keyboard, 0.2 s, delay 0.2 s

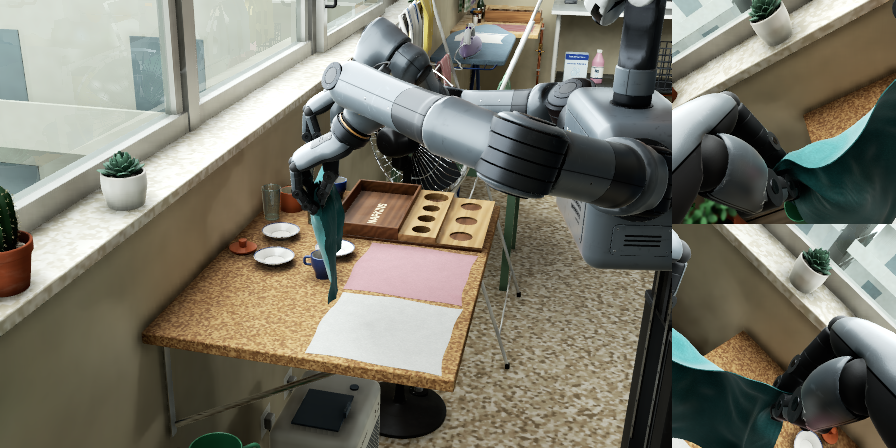R -18 455 1429, 1 100 -7, -100 1 2, 0, tips 15 44 124, 24 52 125, 6 54 125, -13 48 121. L -33 495 1285, 2 99 13, 99 0 -10, 0, tips 16 -41 124, 24 -49 125, 6 -47 124, -13 -48 121. Base. Camera 794, 0 39 92, 100 0 0

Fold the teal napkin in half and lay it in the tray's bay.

R> a9 r3 w1 L> a9 f13 w8 i2 q1
